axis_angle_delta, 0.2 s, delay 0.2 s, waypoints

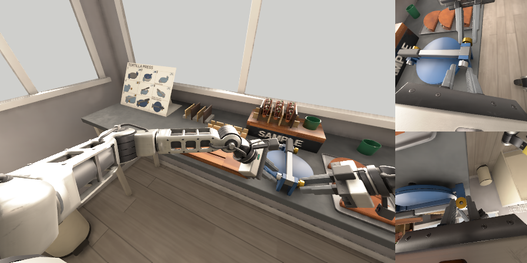R 496 -148 60, 7 75 -65, -100 7 -2, 24. L 505 -59 58, 26 -72 -64, -90 5 -42, 26. Base. Head 24 34. Camera 121 37 437, 75 34 -56, 41 -91 0

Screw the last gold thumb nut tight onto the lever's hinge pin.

right position: -0.2 -0.1 0.0; rotation: -0.06 -1.00 0.01 42.3; gripper: 0.0
left position: -0.2 -0.1 0.0; rotation: 0.06 1.00 -0.01 41.7
base: 0.0 0.0 0.0
head: -0.3 -0.1
